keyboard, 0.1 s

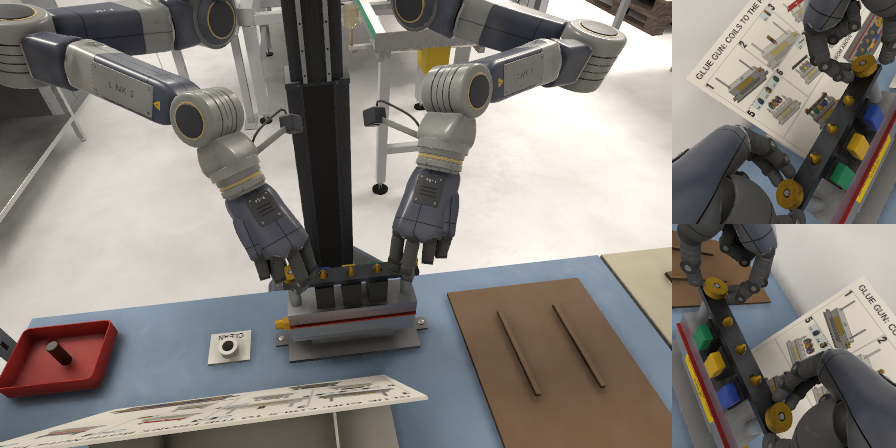R -87 455 383, -1 100 0, 64 1 -77, 29, tips 15 24 124, 24 69 125, 6 69 125, -10 40 64, -22 39 57. L 85 454 400, 0 100 0, 39 0 92, 29, tips 15 -24 124, 23 -69 126, 6 -69 125, -10 -40 61, -22 -40 56. Base. Camera 1483, -3 69 72, 100 4 0

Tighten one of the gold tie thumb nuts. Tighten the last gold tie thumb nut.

R> q7 x9 L> q7 x9
